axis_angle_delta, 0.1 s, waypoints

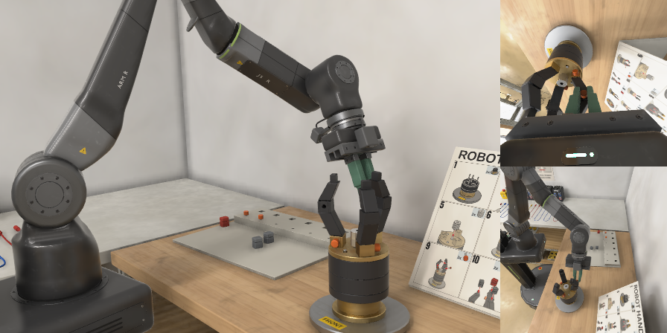R 466 -388 215, -12 -41 -90, 98 -18 -5, 13. Base. Camera -394 -896 466, 72 67 -19, 67 -74 -4

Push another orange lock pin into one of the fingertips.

position: 0.0 -0.1 0.0; rotation: -0.99 -0.02 -0.14 0.4; gripper: 2.3
base: 0.0 0.0 0.0
